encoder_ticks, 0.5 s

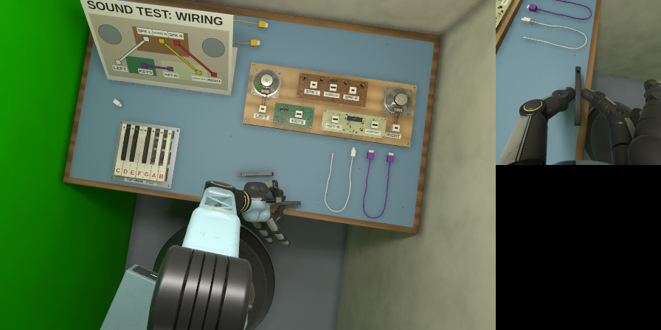R joints -2 30 11 142 92 -44 74, 497 -88 75, 19 -60 -78, -93 -37 5, 8, tips 0 -17 176, 30 117 163, 0 14 178, -30 115 165. Torso joints 540. Base. Camera 500 14 1205, 6 3 -100, 39 -92 -1
2028,2395,2169,3667,3090,1545,2884,8,0,-17,176,30,117,163,0,14,178,-30,115,165,540,0,0,2048

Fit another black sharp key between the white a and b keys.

1940,2383,2246,3678,3026,1521,2854,0,0,-16,176,30,116,164,0,12,177,-30,119,161,541,0,0,2048
